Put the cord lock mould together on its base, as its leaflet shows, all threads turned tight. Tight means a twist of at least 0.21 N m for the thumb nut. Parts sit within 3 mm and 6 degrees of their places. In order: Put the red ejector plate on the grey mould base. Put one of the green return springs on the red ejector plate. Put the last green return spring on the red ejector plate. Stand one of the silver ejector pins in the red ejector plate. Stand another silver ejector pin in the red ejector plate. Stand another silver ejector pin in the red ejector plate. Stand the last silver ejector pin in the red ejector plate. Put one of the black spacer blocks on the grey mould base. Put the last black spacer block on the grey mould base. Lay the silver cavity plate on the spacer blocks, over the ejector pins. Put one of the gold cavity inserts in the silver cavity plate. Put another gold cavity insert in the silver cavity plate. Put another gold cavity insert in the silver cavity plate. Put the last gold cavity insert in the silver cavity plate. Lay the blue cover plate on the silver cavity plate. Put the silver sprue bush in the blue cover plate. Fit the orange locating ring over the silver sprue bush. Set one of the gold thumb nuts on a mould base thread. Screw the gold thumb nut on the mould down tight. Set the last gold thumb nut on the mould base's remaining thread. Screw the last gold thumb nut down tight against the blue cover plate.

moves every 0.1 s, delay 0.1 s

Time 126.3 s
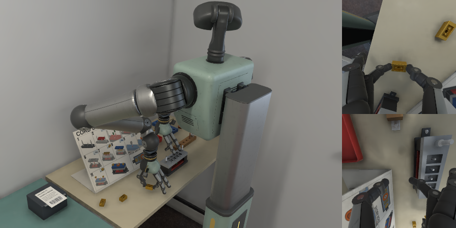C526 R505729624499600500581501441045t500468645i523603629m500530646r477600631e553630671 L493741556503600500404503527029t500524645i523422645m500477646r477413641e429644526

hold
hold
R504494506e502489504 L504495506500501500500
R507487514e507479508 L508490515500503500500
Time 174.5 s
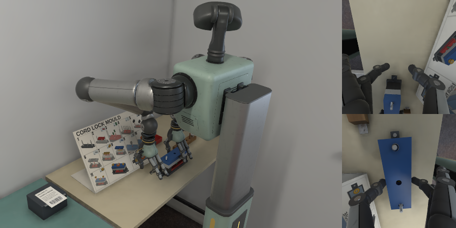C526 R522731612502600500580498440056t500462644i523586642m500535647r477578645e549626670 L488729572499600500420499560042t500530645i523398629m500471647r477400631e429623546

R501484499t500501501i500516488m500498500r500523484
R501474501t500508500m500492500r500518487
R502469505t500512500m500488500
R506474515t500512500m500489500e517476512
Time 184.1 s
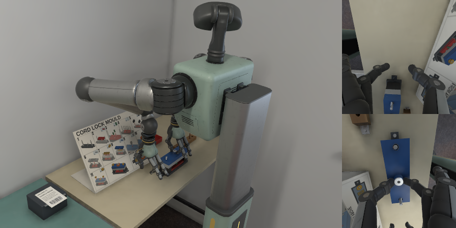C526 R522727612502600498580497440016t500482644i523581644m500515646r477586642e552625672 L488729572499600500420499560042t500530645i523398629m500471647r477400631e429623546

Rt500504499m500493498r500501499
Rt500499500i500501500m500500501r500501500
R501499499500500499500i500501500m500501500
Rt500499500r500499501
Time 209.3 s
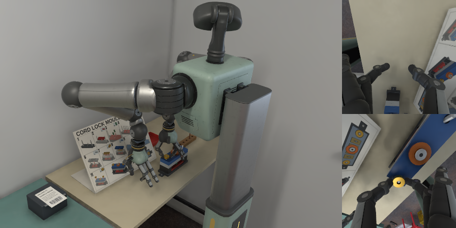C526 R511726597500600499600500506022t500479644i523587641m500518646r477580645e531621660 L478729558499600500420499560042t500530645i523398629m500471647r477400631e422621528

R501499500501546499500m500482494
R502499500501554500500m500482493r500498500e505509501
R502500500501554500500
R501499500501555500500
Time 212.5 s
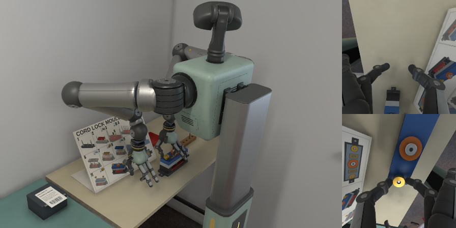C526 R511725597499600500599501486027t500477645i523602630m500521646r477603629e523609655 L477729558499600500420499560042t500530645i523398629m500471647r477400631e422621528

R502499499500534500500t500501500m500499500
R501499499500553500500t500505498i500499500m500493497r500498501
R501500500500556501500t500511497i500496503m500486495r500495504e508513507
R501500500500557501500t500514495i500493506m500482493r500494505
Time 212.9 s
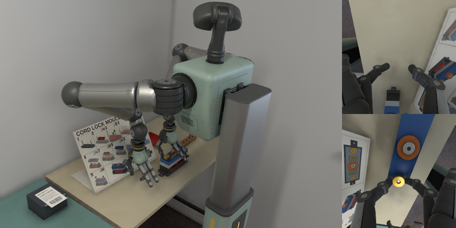C526 R512725597500600500592500461025t500477645i523602630m500519646r477602630e524611656 L478729558500600500420499560042t500530645i523398629m500471647r477400631e422621528

R501500500500557500500t500512496i500493505r500494505
R501500500500557500500t500513496i500495504r500494505e506510504
R502499500500556500500t500512496i500496503m500482493r500493505
R502499500500555500500i500495503r500493504
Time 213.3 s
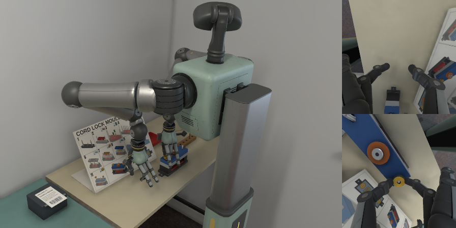C526 R511725597499600500520500402022t500479644i523592638m500519646r477594636e528617658 L477729558499600500420499560042t500530645i523398629m500471647r477400631e422621528

R502500500500556500500i500497502r500493504
R502500500500556500500r500493504e506510503
R502499500500557500500i500497502r500493504
R502500500500557500500i500498501r500493504
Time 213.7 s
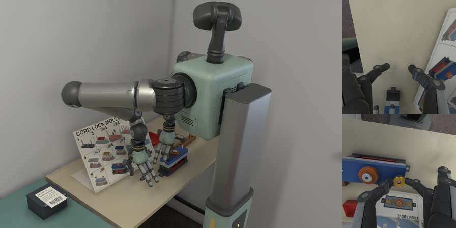C526 R511726597499600500449499414022t500479644i523589640m500519646r477587640e530621660 L477729558500600500420499560042t500530645i523398629m500471647r477400631e422621528

R502500500500557500500t500509497m500486495r500496502e506509503
R502500500500557500500t500503499i500501499m500495499r500501499
R502500500500549500500t500499500i500503499m500499500r500504498
R502499500500510500500m500500499
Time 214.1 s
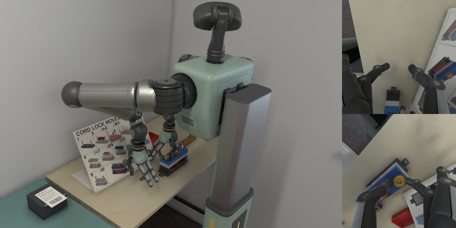C526 R511726597499600500400499492023t500479644i523587641m500520646r477582643e534627661 L477729558500600500420499560042t500530645i523398629m500471647r477400631e422621528

R501500500500467500500t500498500m500500499
R501500499500447500500r500501499e494489498
R501499499500444500500t500496500m500501500
R501499499500443500500m500502500
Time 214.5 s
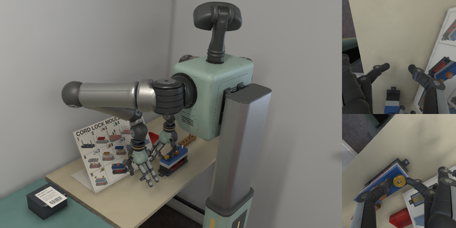C526 R512726597499600500410499457027t500478644i523589640m500522646r477585641e532625660 L478729558499600500420499560042t500530645i523398629m500471647r477400631e422621528

R501500500500443500500e493487497
R500499500500443500500i500502499r500503499
R501499500500444500500t500499500i500507495r500508495
R501499500500444500500i500509493m500501500r500512492
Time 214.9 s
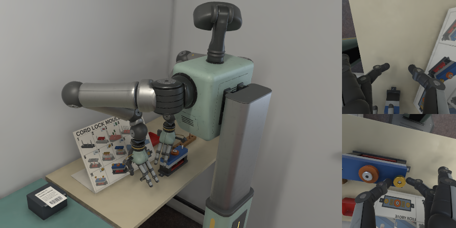C526 R512726597500600500474500404031t500475645i523589640m500524646r477586641e529619659 L478729558499600500420499560042t500530645i523398629m500471647r477400631e422621528

R501499500500443500500t500499500i500505496r500512491e493487495
R501499500500444501500i500505496r500509493
R501500499500444500500t500501501i500509493m500500501r500506495
R501500499500444500500t500504500m500496500e493487496
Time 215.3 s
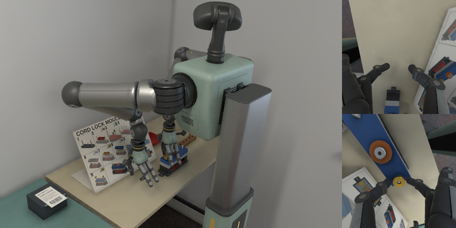C526 R512726597499600500564501423033t500474645i523595636m500524646r477600631e525614657 L478729558499600500420499560042t500530645i523398629m500471647r477400631e422621528

R501499500500444500500m500496500
R501499500500443500500t500505500m500495500
R501499500500448500500t500505500m500496500e494488495
R502499500500468500500t500499500m500496500
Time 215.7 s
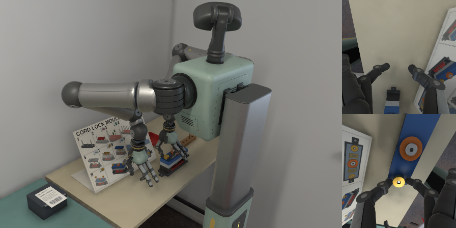C526 R511726597499600501600501497026t500477645i523602629m500521646r477602629e522608654 L478729558500600500420499560042t500530645i523398629m500471647r477400631e422621528

Rt500503499m500496499
R502500499500498500500t500507497i500496503m500489496r500496503
Rt500513495i500494505m500483493r500494505
Rt500514495i500494505m500483493r500494505
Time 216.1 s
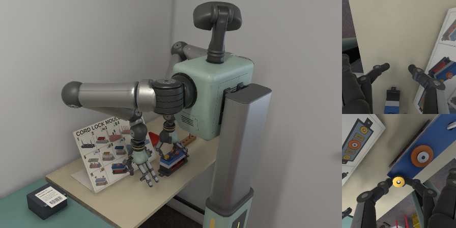C526 R512726597499600501599501516024t500478645i523602630m500519646r477601630e522607653 L477729558499600500420499560042t500530645i523398629m500471647r477400631e422621528

R501499500500504500500i500494505m500483493r500494505
R501499500500524500500i500494505r500494505
R501499500500545501500i500493505r500493505
R501498500500554501500i500493504r500493504e508511508
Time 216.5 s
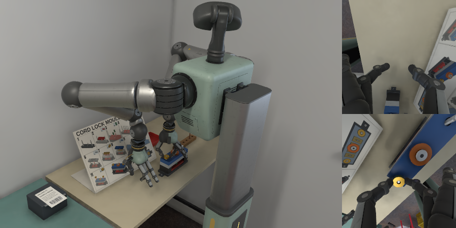C526 R512726597500600501600500501022t500479644i523595636m500518646r477594636e523609654 L477729558500600500420499560042t500530645i523398629m500471647r477400631e422621528

R501499500500557500500i500495503r500493504
R501499500500557500500i500494503r500493504e507510507
R501499500500556500500i500493504r500493504
R501499500500557500500r500493504
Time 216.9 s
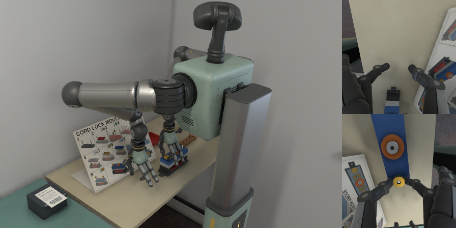C526 R512726597499600500568501426022t500479644i523587640m500519646r477586641e526614657 L478729558499600500420499560042t500530645i523398629m500471647r477400631e422621528

R501499500500557500500i500494503m500482493e507510505
R501499500500557500500
R501499500500557500500
R501499500501556500500e506510504
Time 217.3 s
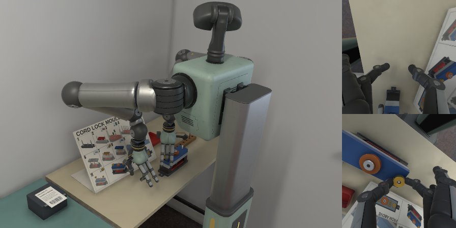C526 R511726597500600500478500403022t500479644i523580644m500519646r477579645e530621660 L478729558500600500420499560042t500530645i523398629m500471647r477400631e422621528

R501499500501556500500
R502499500500556500500e506509502
R502499500500557501500t500509497i500499500m500486495r500499500
R502499500500557500500t500503499m500495499
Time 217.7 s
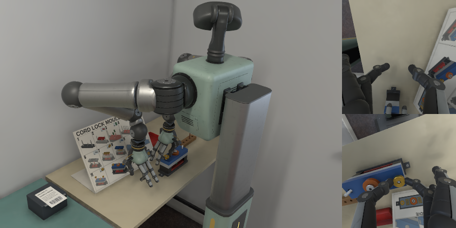C526 R511726597499600500412499452022t500479644i523579645m500519646r477579645e532625660 L477729558500600500420499560042t500530645i523398629m500471647r477400631e422621528

R502499500500549500500t500499500i500501500m500500501r500501500
R502499500500509500500i500501500m500501500r500501500e500499500
R501499499500467500500t500499500
R501499499500447500500t500498500m500500499
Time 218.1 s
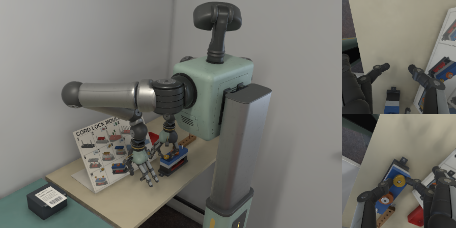C526 R512726597499600500400499495025t500479644i523580645m500521647r477580645e534627661 L478729558499600500420499560042t500530645i523398629m500471647r477400631e422621528

R501500500500444500500t500496500m500501499e494489497
R501500500500444500500m500502499
R501499500500443500500t500498500
R501499499500444500500i500501499r500501499e493487497
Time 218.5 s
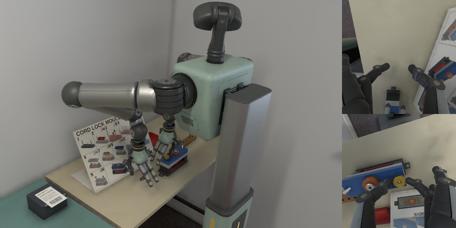C526 R512726597500600500444500417030t500475645i523579645m500523646r477579645e530621659 L477729558499600500420499560042t500530645i523398629m500471647r477400631e422621528

R501499500500444500500t500499500i500512493m500501500r500512493
R500499500500443501500i500516490m500501501r500514492
R501500500500443500500i500516490m500501501r500515491
R501499500500443500500i500512492r500512491e493487494
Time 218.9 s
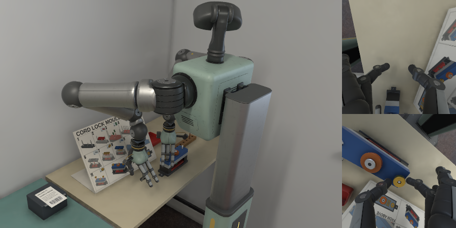C526 R511726597499600500515500401032t500475645i523588640m500524646r477588640e528617658 L477729558499600500420499560042t500530645i523398629m500471647r477400631e422621528

R501499499500443500500t500501500i500510493m500499500r500510492
R501499499500443500500t500504500m500495500
R501500500500444500500e494487496
R501499500500445500500t500504500m500495500r500503497
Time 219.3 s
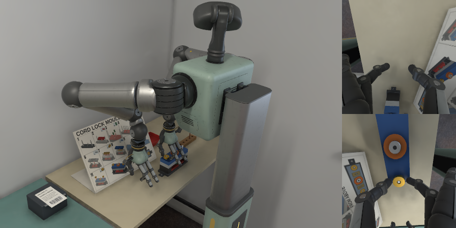C526 R511726597499600500585501448031t500475645i523602630m500524647r477600632e525612656 L478729558499600500420499560042t500530645i523398629m500471647r477400631e422621528

R501499500500452500500t500504500m500495500
R501500500500491500500t500502500m500496499
R501500499500533500500t500506498i500499501m500489496r500499501e504507505
R502499499500553501500t500510496i500495504m500482493r500497503
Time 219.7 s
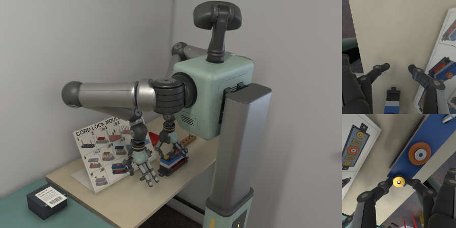C526 R511726597499600501600501491024t500478645i523601630m500520647r477600632e523610655 L477729558500600500420499560042t500530645i523398629m500471647r477400631e422621528

R501499500500556501500t500512496i500492506m500482493r500494505
R501499500500557500500t500513496i500493506m500481493r500493506e507511506
R501499500500556500500i500494505r500493505
R501499500500557500500i500493504r500495504
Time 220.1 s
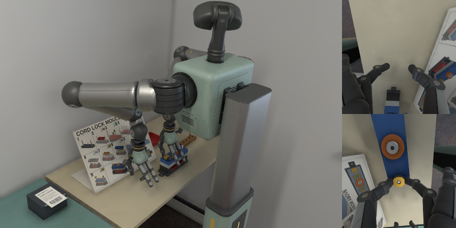C526 R511726597499600500568501427022t500479644i523595636m500518646r477595636e526614657 L478729558499600500420499560042t500530645i523398629m500471647r477400631e422621527

R501499500500557500500r500495503e508512506
R501500500500557500500i500497502m500481492r500495503
R501499500500556500500e507510504
R501499500500556500500r500496502
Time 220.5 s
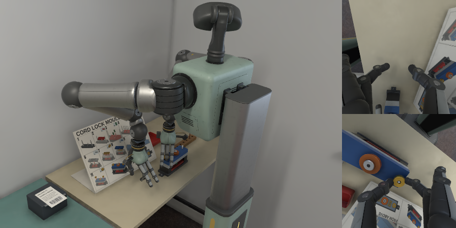C526 R511726597500600500478500402022t500480645i523585643m500519646r477587641e530621659 L478729558500600500420499560042t500530645i523398629m500471647r477400631e422621527

R501500500500557500500e506508503
R502500500500558500500r500496502
R502499500501556500500t500509497i500502499m500485495
R502499500501555500500t500503499i500501500m500495498r500501500
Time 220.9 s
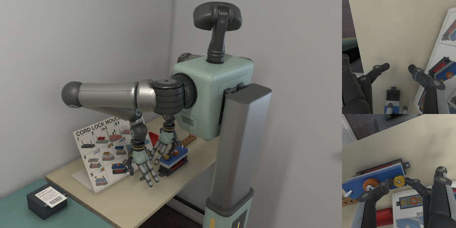C526 R511726597499600499417499444022t500480645i523586642m500519646r477584642e532624660 L477729558499600500420499560042t500530645i523398629m500471647r477400631e422621527

R501500500500549500500t500499500i500499500m500499500r500502499
R502500500500510500500i500499501m500501500e501500501
R502499500500466500500t500499500
R501499499500447500500t500499500
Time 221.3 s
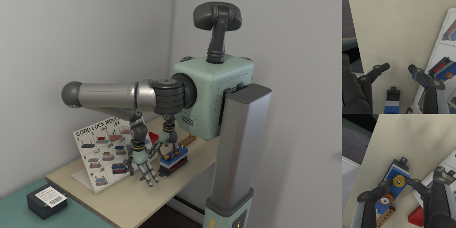C526 R511726597499600500400499496025t500478645i523584643m500521647r477585642e534627661 L478729558499600500420499560042t500530645i523398629m500471647r477400631e422621527

R501500499500444500500t500496500i500504498m500502499r500501499e494489498
R501499500500443501500t500495500m500503499
R501499499500443500500t500497500m500504499r500501499
R501499499500444500500i500503498m500502500r500503498e493488497
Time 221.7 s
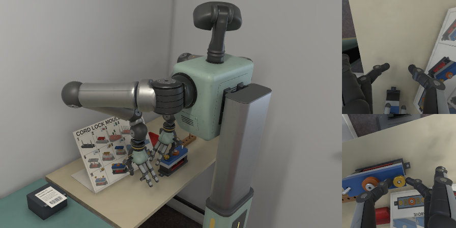C526 R512726597499600500436500423030t500476645i523586642m500523646r477585642e531623660 L477729558499600500420499560042t500530645i523398629m500471647r477400631e422621528

R501500500500443500500t500499500i500509494r500509494
R500499500500444500500r500513492
R501499500500444500500i500508494r500512491e494487496
R501499500500443500500i500507495r500509493
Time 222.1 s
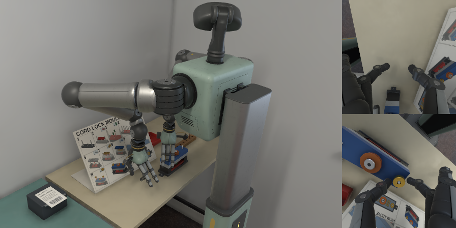C526 R511726597499600500526500403034t500474645i523594637m500525646r477595635e527616658 L478729558500600500420499560042t500530645i523398629m500471647r477400631e422621528

R501500500500443500500t500502500i500508493m500499500r500506495
R501500500500444500500t500505500m500496500e493486495
R501499500500443500500
R501499499500445500500t500505500m500496500
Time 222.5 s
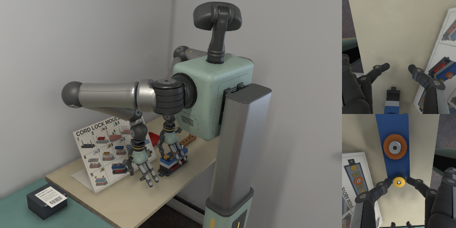C526 R512726597499600500585501448032t500475645i523599632m500524646r477602629e525612656 L478729558499600500420499560042t500530645i523398629m500471647r477400631e422621528

R501499499500448500500t500505500m500496500
R502499500500467500500t500499500m500496500
Rt500499500m500499500
Rt500505498i500503498m500494498r500498502
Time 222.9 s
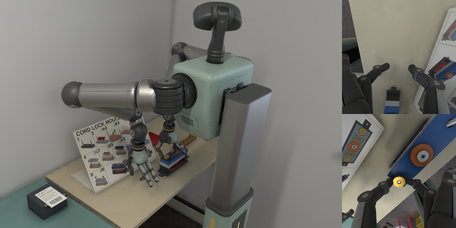C526 R511726597499600500599501516025t500478645i523599632m500520647r477603629e522608654 L477729558500600500420499560042t500530645i523398629m500471647r477400631e422621528

R501500500500500500500t500512496i500499500m500487495r500494505
Rt500515495i500496504m500482493
Ri500494505r500494505
R501499500500504500500i500494505r500494505
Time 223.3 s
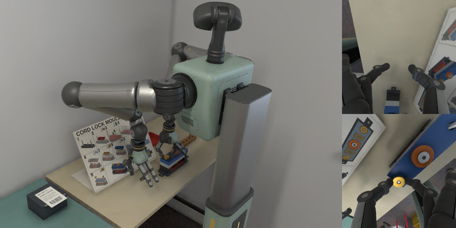C526 R511726597499600500599501516022t500479645i523597633m500519646r477598633e522608654 L478729558500600500420499560042t500530645i523398629m500471647r477400631e422621527

R502499500500524500500i500493505r500494505e503503504
R502499500500545501500i500493505r500493505
R501499499500555501500i500494504
R501499500500556500500i500494504e507511507
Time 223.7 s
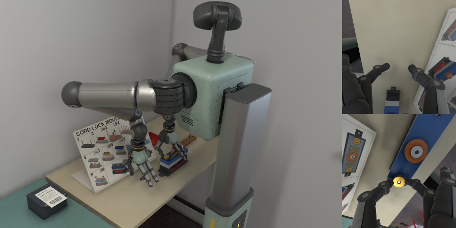C526 R511726597499600500596501471022t500479645i523590639m500519646r477591639e524612656 L477729558500600500420499560042t500530645i523398629m500471647r477400631e422621527

R501499500500556500500i500496502r500497502
R501499499500557500500r500496502
R501499499500556500500e506509505
R501499500500556500500i500497502
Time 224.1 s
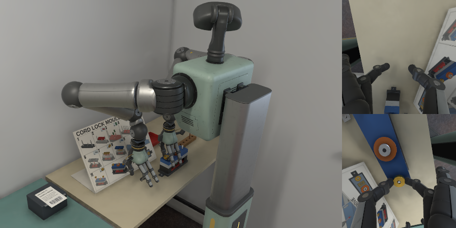C526 R511726597499600500540500409022t500480645i523585642m500519646r477586641e527617658 L478729558500600500420499560042t500530645i523398629m500471647r477400631e422621527

R501499500500556500500i500496502r500496502
R501499500500557500500
R501499500500556500500e507511503
R501499499501556500500i500498500m500482493r500497501
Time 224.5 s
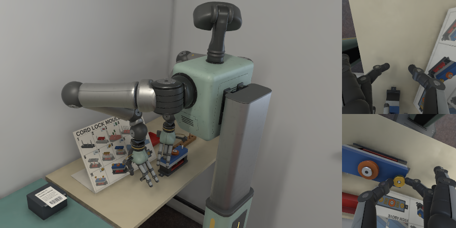C526 R511726597500600500458500409022t500480645i523581644m500519646r477583643e531622660 L478729558499600500420499560042t500530645i523398629m500471647r477400631e422621527

R501499500501556500500e505509502
R501499500500557500500t500509497i500499500m500486495
R502499500500557501500t500503499i500501500m500495499r500501500e507509503
R502499500500549501500t500499500m500501500r500502499
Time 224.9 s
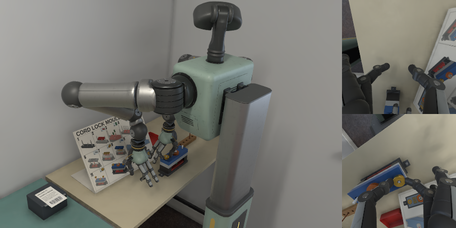C526 R511726597500600500407500462022t500480645i523579644m500519646r477580644e533626660 L477729558499600500420499560042t500530645i523398629m500471647r477400631e422621527

R501499500500509500500i500501500
R501499500500466500500t500499500r500501500
R501500499500447500500t500499500m500500499e493487498
R501500499500444500500t500497500m500502500
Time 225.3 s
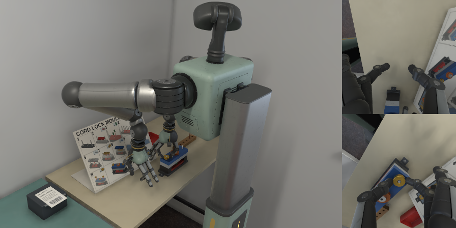C526 R511726597499600500403499477026t500478645i523581644m500522646r477582643e533626661 L478729558499600500420499560042t500530645i523398629m500471647r477400631e422621527

R501499500500444500500t500496500m500503500
R501499500500443500500
R501499500500444500500i500505497r500504497e493488496
R501500500500444500500i500513492r500510494
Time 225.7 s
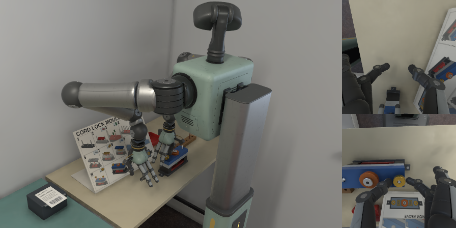C526 R511726597499600500453500412031t500475645i523581644m500524646r477582644e530622660 L478729558499600500420499560042t500530645i523398629m500471647r477400631e422621527

R501499499500444500500t500499500i500515491r500515490
R501499499500444500500i500515490e493487496
R501499500500444501500i500510492r500509493
R501500500500444500500t500502500i500507494m500499500r500508493
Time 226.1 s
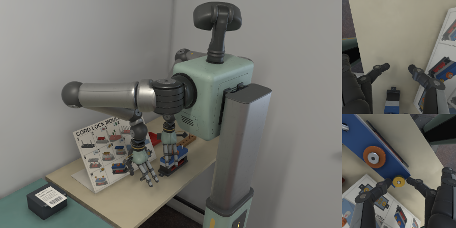C526 R511726597499600500546500411033t500474645i523598634m500524646r477596635e526615657 L478729558499600500420499560042t500530645i523398629m500471647r477400631e422621527

R501499500500444500500t500505500m500496500e494487496
R501499500500444500500
R501499499500443500500t500505500i500502498m500496500
R501499499500451500500t500502500m500496500e494489495
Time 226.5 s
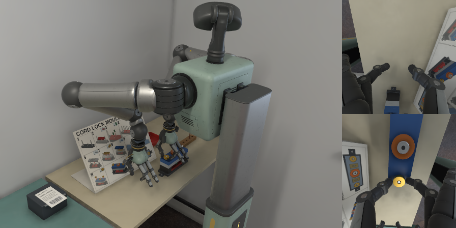C526 R511726597499600500597501476027t500477645i523602630m500521646r477603629e523610655 L478729558499600500420499560042t500530645i523398629m500471647r477400631e422621527

R502500500500490500500t500499500m500496500
R501500499500533500500t500503499i500501499m500496499r500499501
R501500500500554501500t500509497i500499501m500490496r500496504e507511507
R501500500500557501500t500514495i500496503m500483493r500494505
